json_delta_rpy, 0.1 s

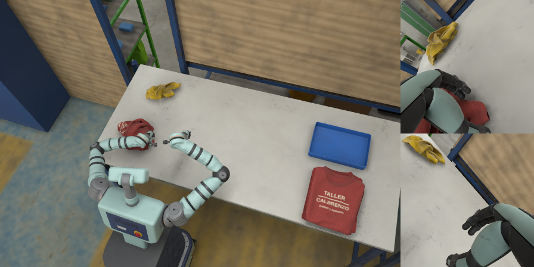R 510 -125 1101, 0 0 -100, 100 2 0, 44, tips 13 11 105, 18 68 106, 3 68 105. L 557 155 879, 0 0 -100, -97 -25 0, 58, tips 13 -4 104, 18 -74 105, 3 -75 105. Base. Camera -344 -700 2877, 45 25 -86, 34 -94 -9

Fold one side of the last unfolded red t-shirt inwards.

{"right": {"grip": 0.54}, "left": {"position": {"x": -0.5, "y": -0.2, "z": -5.6}, "grip": 0.73}}
